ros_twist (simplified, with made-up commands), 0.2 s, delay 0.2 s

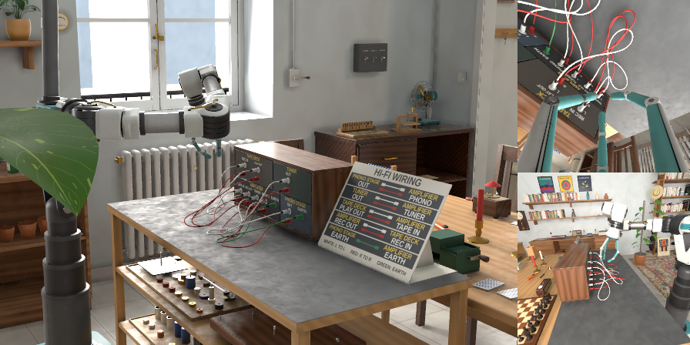R 569 -88 237, 33 -3 -94, -10 99 -6, 37, tips 0 -22 200, 19 11 200, -27 12 200. Base. Camera -820 -2287 700, 57 79 -20, 81 -59 0

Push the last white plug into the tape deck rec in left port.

twist: {linear: {x: -0.059, y: 0.008, z: -0.001}, angular: {x: 0.00, y: 0.00, z: 0.00}}
gripper: {position: 0.032}
thumb: {thumb_x: 0.000, thumb_y: 0.000, thumb_z: 0.000}
index: {index_x: 0.000, index_y: 0.000, index_z: 0.000}
middle: {middle_x: 0.000, middle_y: 0.000, middle_z: 0.000}
cmd_vel: {linear: {x: 0.000, y: 0.000}, angular: {z: 0.00}}
